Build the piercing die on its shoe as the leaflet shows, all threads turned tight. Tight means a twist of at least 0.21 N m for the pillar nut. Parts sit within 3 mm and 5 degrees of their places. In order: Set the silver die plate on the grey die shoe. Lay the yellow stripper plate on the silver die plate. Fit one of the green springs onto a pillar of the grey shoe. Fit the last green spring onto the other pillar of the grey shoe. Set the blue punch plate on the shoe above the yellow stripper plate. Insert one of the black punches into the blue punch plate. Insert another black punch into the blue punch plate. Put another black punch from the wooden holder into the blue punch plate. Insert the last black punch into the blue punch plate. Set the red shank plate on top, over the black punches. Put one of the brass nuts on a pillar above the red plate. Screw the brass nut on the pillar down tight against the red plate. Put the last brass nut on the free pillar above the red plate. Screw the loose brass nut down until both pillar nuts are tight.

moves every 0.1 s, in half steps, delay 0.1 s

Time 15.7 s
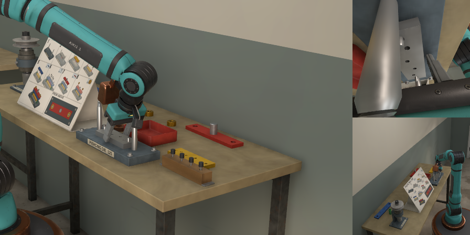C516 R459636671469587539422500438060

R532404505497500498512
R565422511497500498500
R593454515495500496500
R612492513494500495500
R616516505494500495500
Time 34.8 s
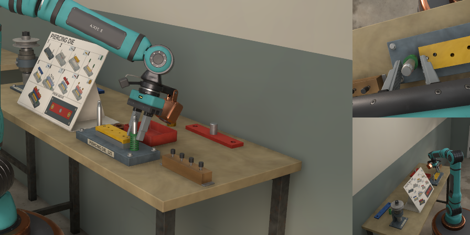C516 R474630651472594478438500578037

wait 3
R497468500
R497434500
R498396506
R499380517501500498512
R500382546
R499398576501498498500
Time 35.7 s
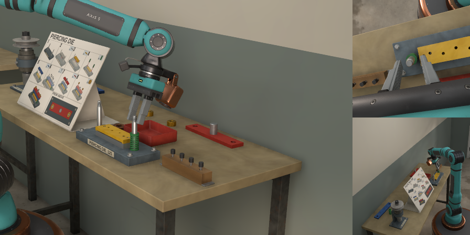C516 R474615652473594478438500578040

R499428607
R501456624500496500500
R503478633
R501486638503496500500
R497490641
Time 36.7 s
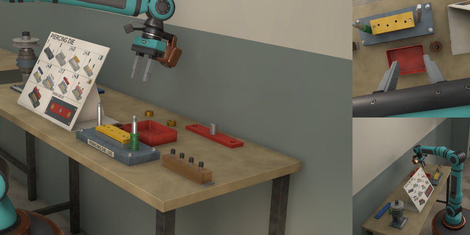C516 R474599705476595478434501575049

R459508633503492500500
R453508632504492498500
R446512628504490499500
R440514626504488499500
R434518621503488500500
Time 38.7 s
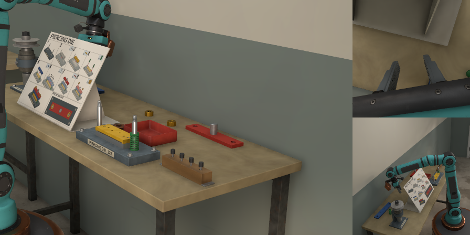C516 R416614809487595472409501542049

R422522611499484503500
R425520611499484503500
R426520609499484503500
R427520606499484503500
R435518592499486503500
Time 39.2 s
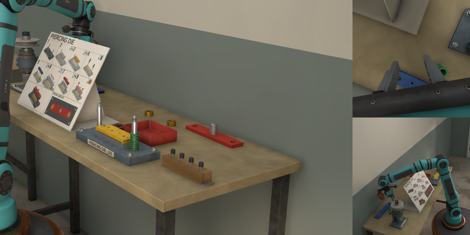C516 R400618834491595469405501531049

R445516577498490501500
R464518549498494501500
R478520528
R494516510500498502500
hold
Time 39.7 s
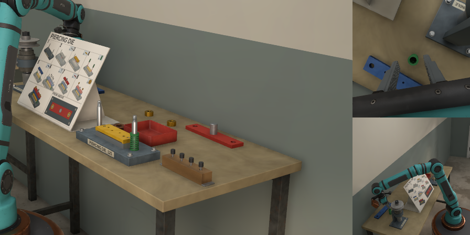C516 R389623850493594466403501523049

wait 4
R499496496
R501496496
hold
hold
hold
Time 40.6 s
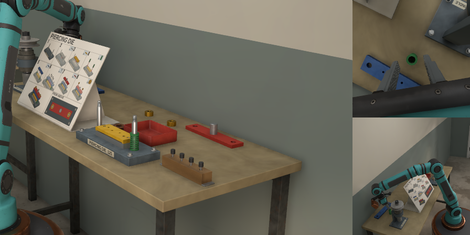C516 R389624850492594467403500523049

R501516496
R501536496
R501552496
R501552498
R501542498
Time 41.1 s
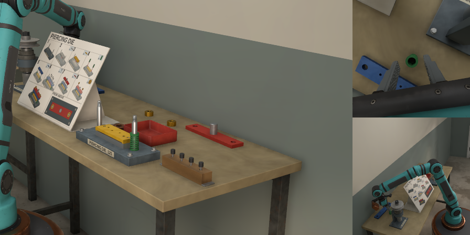C516 R389631850492594466403500523049

R501530498
R500514498
hold
hold
R500498498500502500460
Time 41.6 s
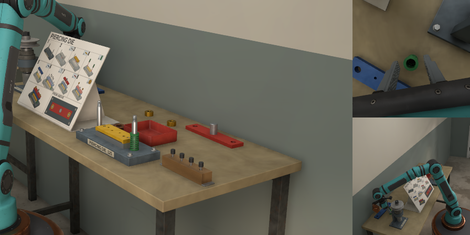C516 R389636850492594466403500523049

R500498498500502500460
R501498498500500500460
R501496498502500500474
hold
R500496498500500500500
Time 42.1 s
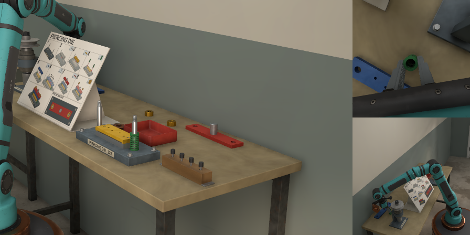C516 R389636850492594467403500523026

hold
hold
hold
hold
R502468493
R509440486
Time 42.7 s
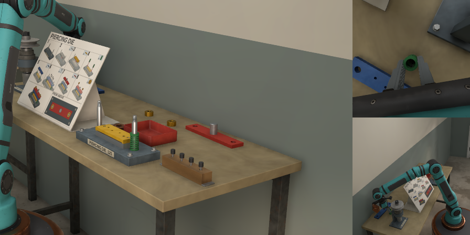C516 R389636850492594466403500523026

R528420462502504500500
R546422435502506500500
R565436412502508500500
R573448400502506499500
R578456398502508499500
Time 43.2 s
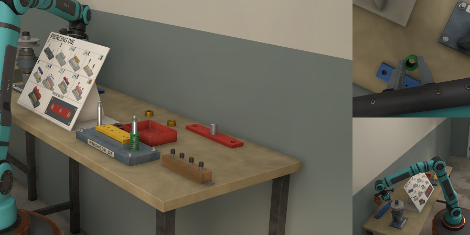C516 R398621839491594468404500527026

R576458395501508498500
R576458396501508498500
R576458394501508497500
R577460395502508499500
R578460393502508499500
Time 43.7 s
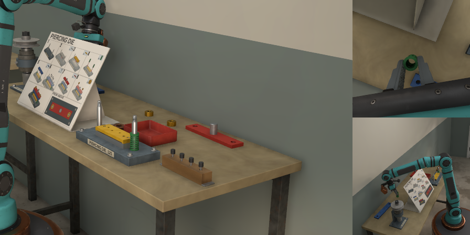C516 R415613816490595470406500533026

R576460392502506499500
R575462391501508497500
R574462392501508497500
R573462391501508497500
R572462392501508497500
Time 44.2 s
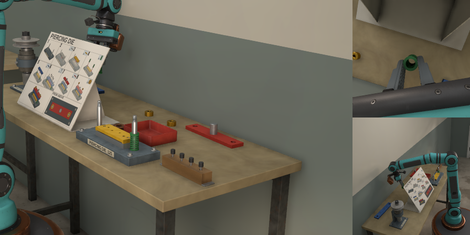C516 R431605793488596473408500539026

R571462391501508497500
R571464390499508498500
R572466389499508498500
R571466389499508498500
R570466389502508499500
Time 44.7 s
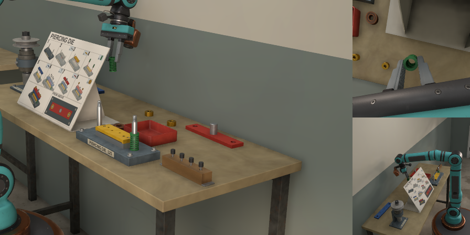C516 R447597769487596475411500545026

R568466387502508499500
R565468384499508498500
R558472382499508498500
R550476378499508498500
R540482373499508498500
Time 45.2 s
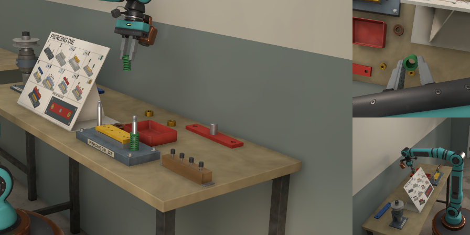C516 R461591744486596477414499551026

R524488369497508499500
R503496369496508500500
R483506369494508502500
R456518378494506502500
R436528387494506502500
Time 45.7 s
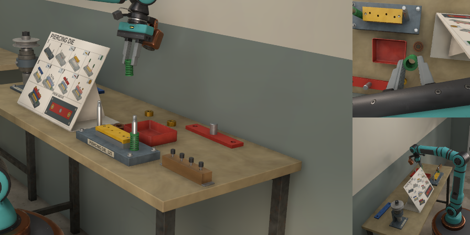C516 R464590715483596476417500556026

R422534398495504503500
R421534404495504503500
R429532418495504503500
R441528432
R460526455496502501500
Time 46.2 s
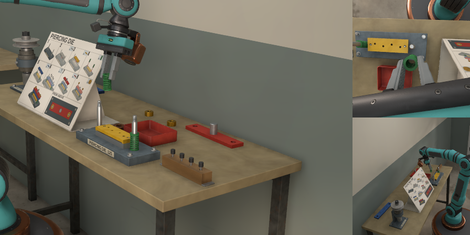C516 R448597694480595474420500559026

R477526475
R490518490498500501500
hold
hold
hold
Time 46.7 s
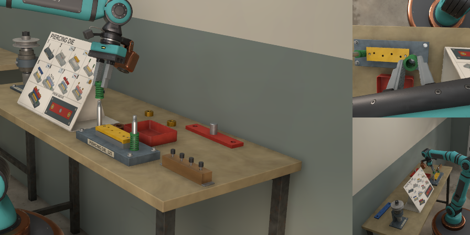C516 R444602689480594473420500560026

hold
hold
R496498501
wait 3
R500506500
R500514500
R497522500
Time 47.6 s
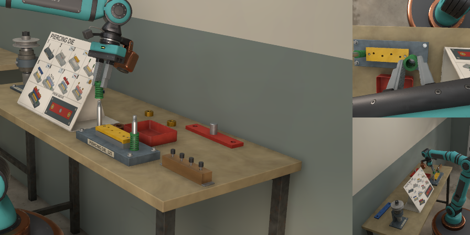C516 R444602689480594473420500560026

R497524500
R497528500
R500532500
R499544498
R499554498
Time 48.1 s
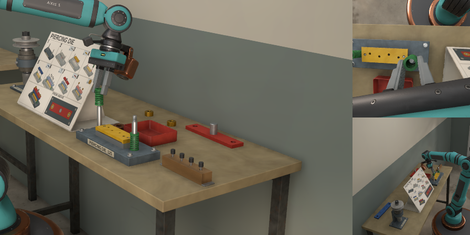C516 R444608689479594472420500560026

R497562500500500500500
R497566500
R497566500
R497562500
R499550498
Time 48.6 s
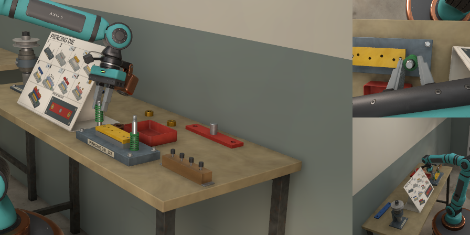C516 R444622689479594472420500560026

R499536498
R497518500
R498506501
hold
hold
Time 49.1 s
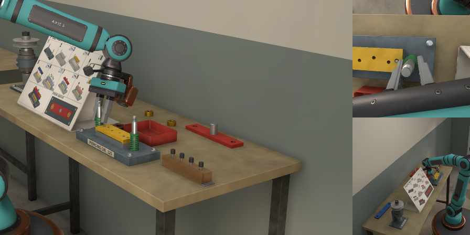C516 R444630689480594472420500560026

R499498498500500500511
hold
hold
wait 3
R500468503
R506440508502500499536
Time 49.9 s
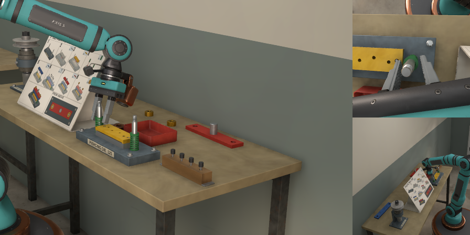C516 R444630689479594472420500560037

R530418527502498499500
R556420548503494498500
R582432571505492496500
R591444582505490496500
R592454592507490495500
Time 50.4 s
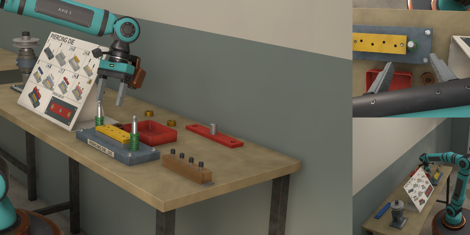C516 R453615697482595473418500557073

R585458600507488495500
R574462609507484496500
R562468617507480496500
R541478627506476499500
R521488633506474499500
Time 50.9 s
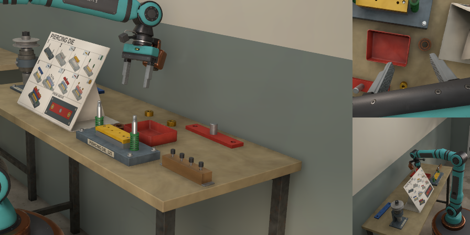C516 R471606719487596476412501548073

R492500634505470497500
R469512630505468498500
R449520626506468498500
R438526623504470501500
R432528619504470501500
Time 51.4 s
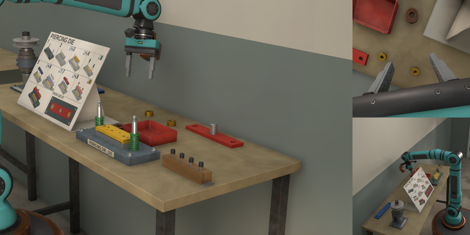C516 R470607748494597477404501528073

R432528619506470501500
R431528619506470499500
R430526619508472499500
R431528619508472499500
R432526620508472502500
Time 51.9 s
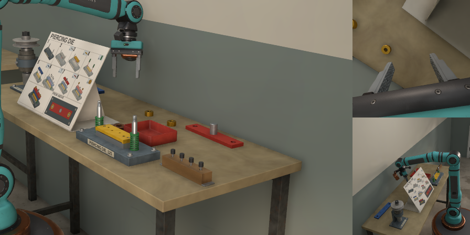C516 R456613774499598479400501505073

R431528619508472502500
R432526620510472502500
R431526619510474501500
R431524621510474503500
R430526620510474504500
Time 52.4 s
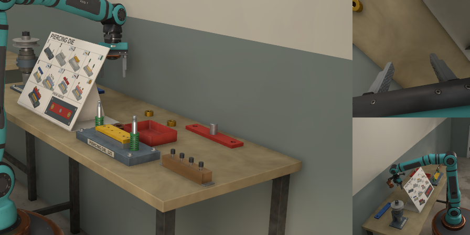C516 R442619801503599484401500484073

R429526618509474504500
R430526619512474503500
R429526619510474503500
R432524619510474503500
R430524619509474505500
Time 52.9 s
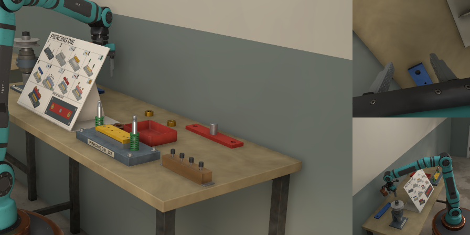C516 R427625828504600492406500465073

R432524617510474506500
R434524613511474505500
R442522599509478505500
R451520583507482504500
R468520553505488503500
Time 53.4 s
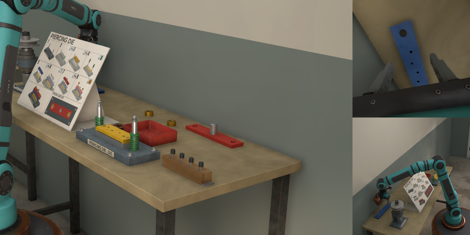C516 R412630853502600498415500448073

R481522529
R493514510
hold
hold
R499498497
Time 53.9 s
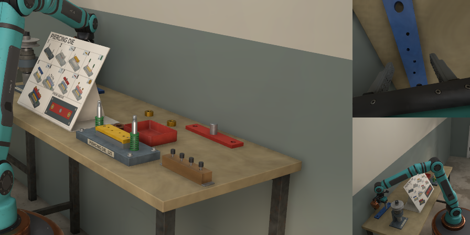C516 R408634861500600500418500443073

hold
hold
hold
R501496496
hold
R502496497
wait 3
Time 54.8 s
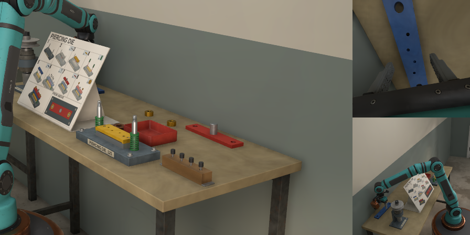C516 R408634861500600500418500443073

R499514497
R499530497500498500500
R499544497
R498542499
R500534497
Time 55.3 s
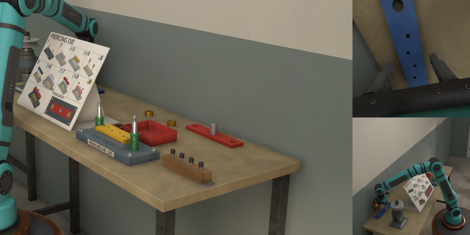C516 R408640861500600500418500443073

R500522497
hold
R500502497
hold
R500498497500500500460
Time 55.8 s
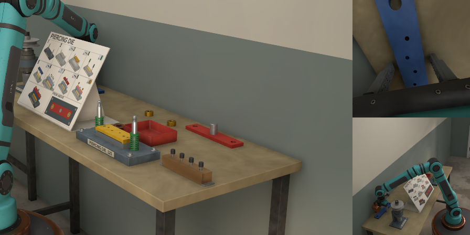C516 R408644861500600500418500442073

R500496497500500500460
R500496497500500500460
R501496498500500500460
R501496498500500500490
R501496498500500500490
R501496498500500500490
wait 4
R502468494
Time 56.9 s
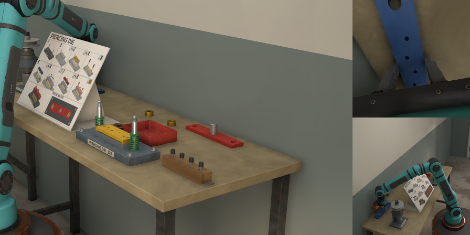C516 R408645861500600500418500443050

R508440486
R527418458
R548414428
R566432402
R573448393
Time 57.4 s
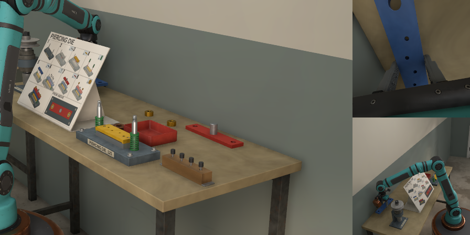C516 R413633853500600500418500442050

R574462388500502500500
R574466388
R575466386
R574464386
R574466386
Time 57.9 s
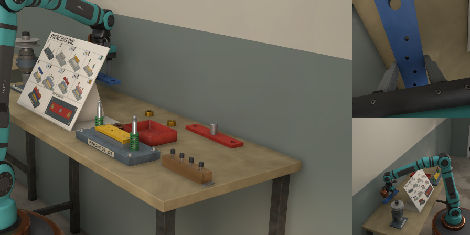C516 R429626829500600500418500443050

R574466386
R574468383
R572468382
R571470381
R569470383
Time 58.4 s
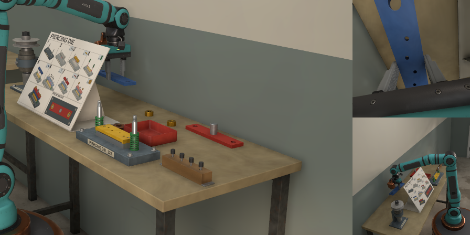C516 R446621804500600500418500443050

R569472383
R568472382
R566472380
R566474380
R565474379
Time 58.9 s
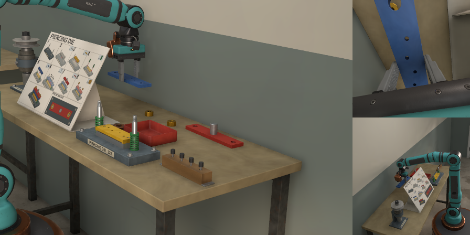C516 R461616778500600500418500443050

R565476379
R563476378
R563478378498498499500
R561476377
R559478378
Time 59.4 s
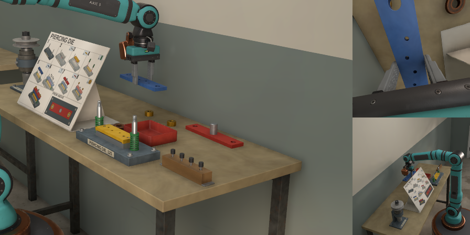C516 R475613751500600500418500442050

R554476376
R551478374
R541476370
R531478367500498500500
R512478366
